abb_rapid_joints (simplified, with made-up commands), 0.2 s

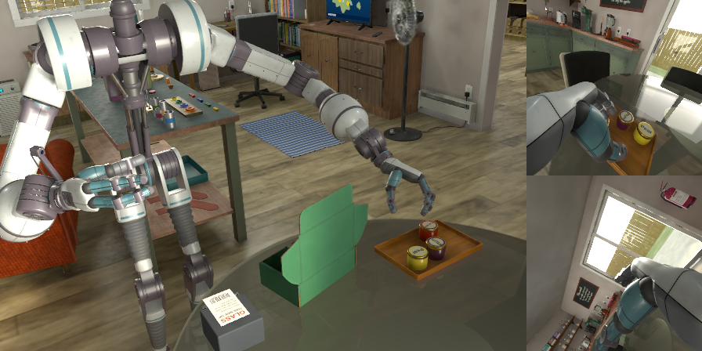R joints 25 33 -6 113 89 -28 50, 687 -171 487, 20 96 17, 97 -22 6, 119, tips 21 -14 152, 30 130 154, 6 130 155. L joints -1 63 -4 94 31 -24 95, 636 610 117, 55 -43 -71, -62 -79 0, 69, tips 21 -13 153, 30 -102 154, 5 -103 155. Torso joints 550. Camera 1587 -345 881, -81 40 -43, 48 88 -8
T_ROB_R: MoveAbsJ [24.6,32.8,-5.5,113.4,89.0,-27.6,50.3], v10, fine, tool0;
T_ROB_R: g_MoveTo 119.0;
T_ROB_R: Set_thumb [21.3,-13.6,151.9];
T_ROB_R: Set_index [29.9,129.6,153.6];
T_ROB_R: Set_middle [5.8,130.2,154.5];
T_ROB_L: MoveAbsJ [-1.3,62.6,-4.4,93.9,31.0,-24.2,94.9], v10, fine, tool0;
T_ROB_L: g_MoveTo 68.5;
T_ROB_L: Set_thumb [21.4,-13.4,153.0];
T_ROB_L: Set_index [29.5,-101.9,154.3];
T_ROB_L: Set_middle [5.5,-102.8,154.7];
Set_torso [549.9];

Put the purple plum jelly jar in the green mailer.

T_ROB_R: MoveAbsJ [24.6,32.8,-5.4,113.4,89.1,-27.6,50.1], v10, fine, tool0;
T_ROB_R: Set_thumb [21.2,-13.5,151.9];
T_ROB_L: MoveAbsJ [9.7,59.9,-9.6,86.0,39.0,-24.9,83.6], v300, fine, tool0;
T_ROB_L: g_MoveTo 68.4;
T_ROB_L: Set_thumb [21.6,-13.5,153.0];
T_ROB_L: Set_index [29.5,-102.9,154.3];
T_ROB_L: Set_middle [5.5,-102.8,154.8];
